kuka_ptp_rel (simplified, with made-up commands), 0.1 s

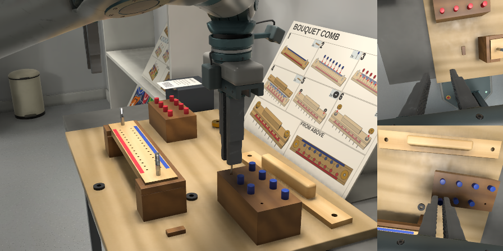R joints 119 43 -121 104 -72 76 -126, 597 -265 113, 0 0 -100, -2 -100 0, 11. L joints 132 43 -118 126 -64 76 -109, 462 204 184, 0 0 -100, -2 -100 0, 42. Torso joints 623. Camera 273 -921 441, 33 88 -35, 93 -37 -3

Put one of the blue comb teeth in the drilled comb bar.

R: PTP_REL {A1 1.73, A2 -1.08, A3 0.43, A4 -0.03, A5 1.83, A6 1.00, A7 0.75}
R: GRIP(0.0)
L: PTP_REL {A1 0.09, A2 0.01, A3 0.06, A4 -0.11, A5 0.15, A6 0.13, A7 -0.11}
SET_torso({t1 -1.3})
